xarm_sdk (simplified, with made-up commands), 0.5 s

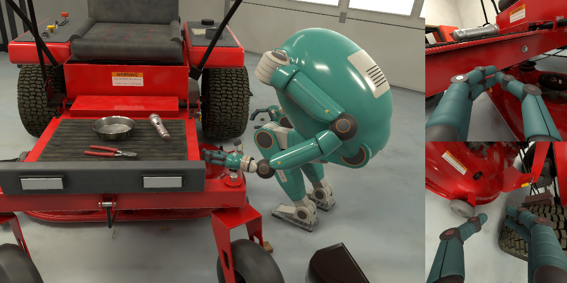R 400 -123 286, 75 36 -56, 64 -15 75, 30, tips 0 -24 145, 12 23 147, -12 22 146. L 262 453 391, 97 26 0, 26 -95 -20, 0, tips 0 5 143, 12 -7 145, -12 -6 145. Base. Camera -508 1433 1086, 54 -71 -46, -78 -62 5
right.set_servo_cartesian([400.2, -122.7, 285.8, 126.8, -20.0, 101.2])
right.set_gripper_position(201)
right.move_thumb(0.0, -24.1, 145.4)
right.move_index(11.5, 23.4, 146.9)
right.move_middle(-11.5, 22.4, 146.1)
left.set_servo_cartesian([261.8, 452.6, 390.9, -89.1, -78.4, -75.7])
left.set_gripper_position(0)
left.move_thumb(0.0, 5.4, 143.0)
left.move_index(11.5, -7.1, 145.0)
left.move_middle(-11.5, -6.0, 145.2)
base.move(0.0, 0.0, 0.0)

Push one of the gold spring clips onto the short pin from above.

right.set_gripper_position(199)
right.move_thumb(0.0, -24.3, 145.4)
right.move_index(11.5, 23.3, 146.9)
right.move_middle(-11.5, 22.6, 146.1)
left.set_servo_cartesian([261.8, 452.7, 391.0, -89.1, -78.5, -75.8])
left.set_gripper_position(19)
left.move_thumb(0.0, 10.6, 145.9)
left.move_index(11.5, -9.7, 146.3)
left.move_middle(-11.5, -9.6, 146.7)
